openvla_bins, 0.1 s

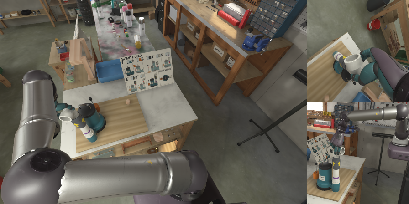R -405 46 672, 28 18 94, -81 57 13, 37, tips 17 20 124, 25 73 125, 7 72 125, -10 43 56, -22 42 51. Base. Camera 1764, 0 -61 -79

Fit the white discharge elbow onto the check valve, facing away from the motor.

128 128 128 128 128 128 59 128 128 128 128 128 128 128 128 128 128 128 128 128 128 128 128 128 128
